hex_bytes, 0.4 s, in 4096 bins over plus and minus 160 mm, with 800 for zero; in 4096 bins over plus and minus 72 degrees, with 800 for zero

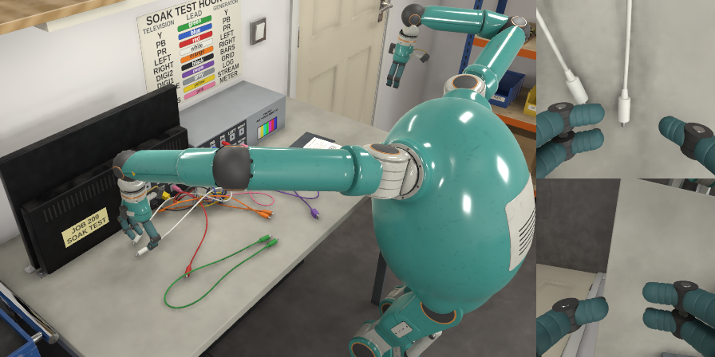R 428 733 1602, -9 99 5, -42 1 -91, 26, tips 0 -22 130, 12 21 131, -12 21 130. L -317 893 993, -1 100 2, 73 2 -68, 43, tips 0 36 135, 12 -24 131, -12 -25 131. Base. Camera 1785, 0 57 82, 100 -1 0

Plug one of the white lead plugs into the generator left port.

800800800800800800CA68008008008008008008008008007FB801802800800800C528007A37F08008177F98008127FE800800800
